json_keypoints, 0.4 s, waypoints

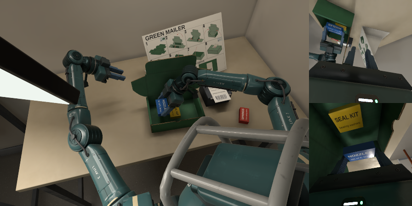R 508 45 95, 5 53 -85, -100 9 0, 79. L 641 192 208, 5 -75 -66, 100 8 -2, 30. Base. Camera 2 158 857, 57 -9 -82, -24 -97 -7
{"right": {"points": [502.0, -18.1, 196.3, 557.2, 40.5, 94.6, 458.8, 49.9, 94.6]}, "left": {"points": [635.3, 281.4, 287.4, 665.8, 194.0, 207.1, 616.4, 190.0, 208.1]}, "base": [0.0, 0.0, 0.000]}

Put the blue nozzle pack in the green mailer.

{"right": {"points": [501.7, -17.9, 136.0, 556.0, 41.0, 34.4, 459.5, 50.1, 34.4]}, "left": {"points": [635.1, 281.6, 287.6, 665.7, 194.1, 207.3, 616.2, 190.1, 208.3]}}
